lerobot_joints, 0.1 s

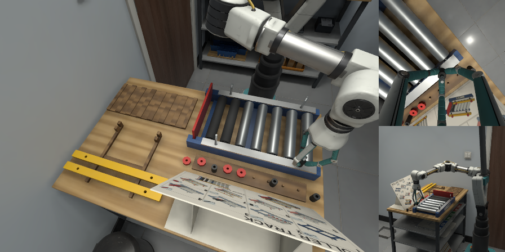R joints 106 2 -99 77 101 -84 56, 635 124 85, 0 0 -100, 96 30 0, 14, tips 0 -13 199, 12 7 199, -12 7 199. Torso joints 267. Base. Camera 983 -86 683, -52 -24 -82, -32 95 -7
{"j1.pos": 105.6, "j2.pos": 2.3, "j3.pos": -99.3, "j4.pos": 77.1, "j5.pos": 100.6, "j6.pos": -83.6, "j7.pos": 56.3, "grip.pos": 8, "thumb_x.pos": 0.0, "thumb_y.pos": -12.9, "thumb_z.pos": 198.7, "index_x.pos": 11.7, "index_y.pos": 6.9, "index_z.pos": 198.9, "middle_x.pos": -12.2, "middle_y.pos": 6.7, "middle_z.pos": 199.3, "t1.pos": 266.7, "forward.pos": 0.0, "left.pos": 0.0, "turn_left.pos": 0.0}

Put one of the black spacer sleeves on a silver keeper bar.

{"j1.pos": 105.4, "j2.pos": 2.3, "j3.pos": -99.5, "j4.pos": 77.2, "j5.pos": 100.4, "j6.pos": -83.3, "j7.pos": 56.4, "grip.pos": 0, "thumb_x.pos": -1.0, "thumb_y.pos": -4.9, "thumb_z.pos": 196.7, "index_x.pos": 1.4, "index_y.pos": 1.2, "index_z.pos": 194.8, "middle_x.pos": 1.8, "middle_y.pos": -2.3, "middle_z.pos": 194.3, "t1.pos": 266.7, "forward.pos": 0.0, "left.pos": 0.1, "turn_left.pos": 0.0}
